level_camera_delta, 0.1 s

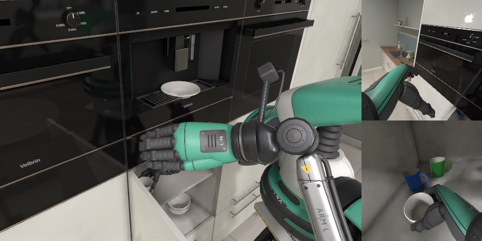R -139 954 1056, -53 68 -50, -68 0 73, 79, tips 15 0 125, 20 96 127, 4 93 125, -12 92 122, -27 93 108. L 2 285 437, -36 61 70, 93 19 31, 96, tips 15 12 123, 21 -106 124, 4 -106 125, -13 -107 122, -28 -104 102. Camera 999, 2 48 88, 100 -4 0

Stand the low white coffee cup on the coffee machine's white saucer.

R499484498500500500485t501530499i500488502m500485498r500500500l500500500 L500500500
